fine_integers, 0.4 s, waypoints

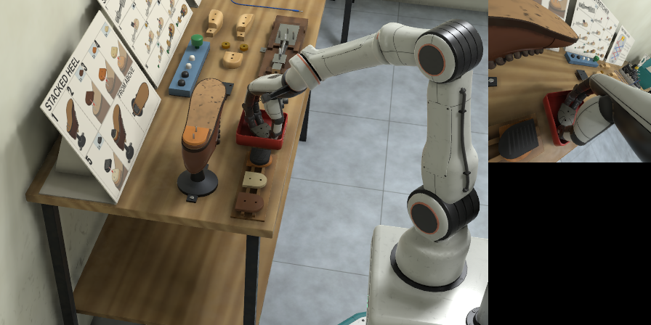R 486 -351 27, 1 1 -100, 68 -73 0, 51, tips 22 28 177, 34 100 179, 8 101 178, -15 61 79, -31 60 72. Camera 302 1293 1329, 11 -75 -65, -99 -16 2
48610,-35120,2707,-29170,-11521,-166,5131,2194,2811,17685,3414,10047,17855,844,10095,17793,-1464,6102,7920,-3127,5972,7185

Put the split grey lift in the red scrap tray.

48550,-35182,2498,-29168,-11524,-161,5518,2173,2587,17713,3418,10302,17877,854,10361,17820,-1500,6151,7888,-3036,5916,7258
